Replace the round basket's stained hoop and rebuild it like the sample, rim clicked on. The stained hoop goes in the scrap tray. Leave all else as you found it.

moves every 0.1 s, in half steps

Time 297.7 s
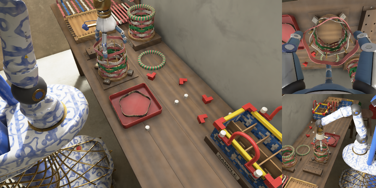C551 R455646442500600499512501599138t500421647i567537647m434537647e409552383

hold
hold
R503508500t500523504i464481503m535482503
R503518500499502501500t500531505i455476501m544477501
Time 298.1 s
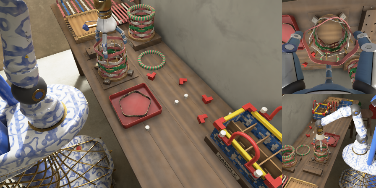C551 R455648443499600499512501599138t500421647i567537647m434537647e410552383

R501520499t500532505i454475501m545476501
R500518500i453475500m546476500
R500518500
R500522500499500501500
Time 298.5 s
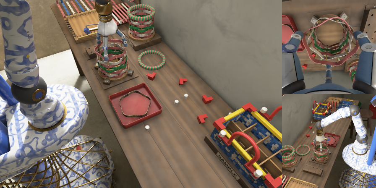C551 R455652443499600498512502599137t500422647i567537647m434537647e411553385

R499522499498500504500
R499522499
R500522500499500501500
R499520499
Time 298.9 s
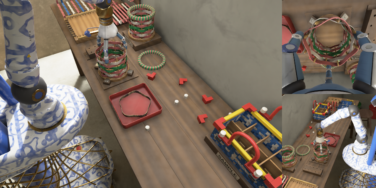C551 R455655443499600498512502599137t500422647i567537647m434537647e412554387

R500516497
hold
hold
Rt500530504i452474500m546474500
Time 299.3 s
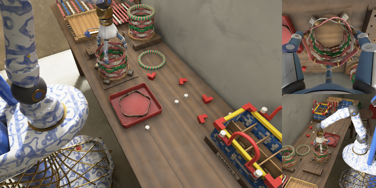C551 R455656442498600498512502599137t500422647i567537647m435537647e412554387

Rt500522504i463480503m535480503
R500512500497500503500t500507502i488493503m512493503
Rt500499500i501500500m500501500
R501510499t500499500i501501500m499501500
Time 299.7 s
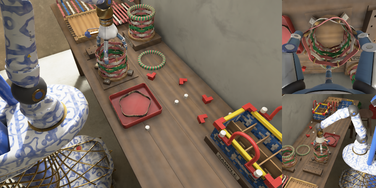C551 R455656442498600498512502599141t500420647i569537646m433537647e412554387

Rt500499501i501501501m499501501
Rt500499501i501501501m499501501
R500502500t500496499i504503500m496503500
R500490500t500489494i509507495m491507495
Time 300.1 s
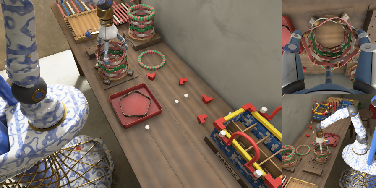C551 R455656442497600497512503599142t500417647i573540646m428540646e413554387

R500476500t500485490i514510490m485510489
R501462499500502500500t500489492i510507492m488507491
R503458500500508500500t500508503i494497504m505497503
R506470503500518500500t500521507i488493507m511494507
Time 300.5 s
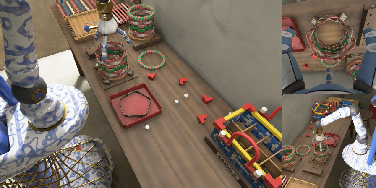C551 R455649443497600497517503599142t500410641i580545641m420546641e411553385

R508488506500528500500t500521507
R508498506499530499500t500509503i488494503m511494504
R507500505499528499500t500498501i491495501m509495502
R507500505500526500500i489494500m510494500
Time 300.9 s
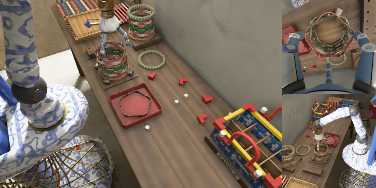C551 R457648444498600497538504593136t500422647i565537647m434538647e412554386

R507500505501526499500t500499500i490494500m510494500
R507498505501528499500t500505500i490494500m510494500
R507498505500526500500t500511500i490494500m510494500e497502511
R508500506500526500500t500512500i490494500m510494500
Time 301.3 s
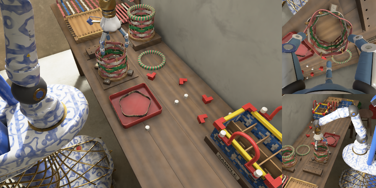C551 R459648445498600498556503583113t500429647i553530647m446531647e412554388

R507500507500526497500t500511500i490494500m510494500
R507500505500526497500t500509500i496498500m510494500
R508500503500526500500t500508500i496498500m504498500
R508500503500526500500t500509500i496498500m504498500
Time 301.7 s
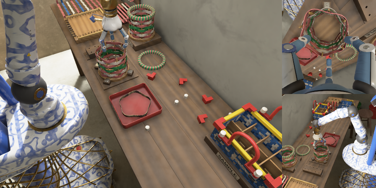C551 R460648446498600498572503570093t500441647i546526647m455526647e412555389

R507500505501528499500t500509500
R507500505501528499500t500502500i499500500m501499500
R507500505501526499500t500508500i486492498m515491498
R505500506500522500500t500499500i499500500m501499500
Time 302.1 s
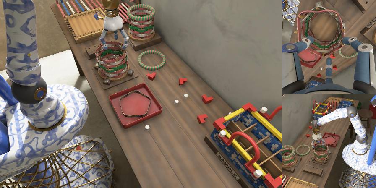C551 R462648447499600499584501553077t500448647i538522646m462522646e412555390

R503500503500516500500t500504500i501500500
R503500500500508500500t500502500
hold
hold
hold
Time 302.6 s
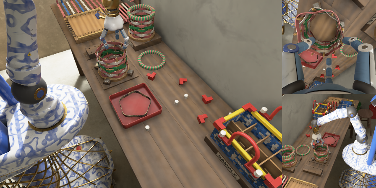C551 R462648447499600499587502549081t500451647i542524646m458524647e413555391

R500510500
R501522501
R501524501
R500520500
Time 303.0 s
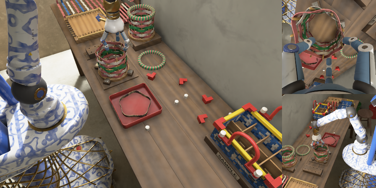C551 R462652448499600499587502549081t500451647i542524646m458524647e413556392

R497518500
R497518500
R500524500
R499530499
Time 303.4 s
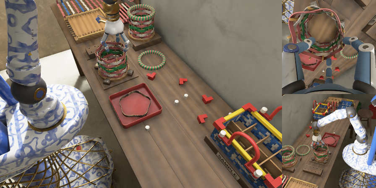C551 R462653448500600500587500549082t500451647i543523645m458524646e413556393

R499536499i500501502m500501501
R499540499
Ri498502503m499501503
R497536497
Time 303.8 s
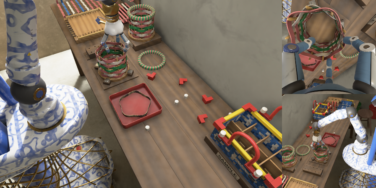C551 R463654448502600501587498549082t500451647i544524645m458525644e413556392

hold
Ri497502503m498500504
R499534499i497502504
R499526499m498499505
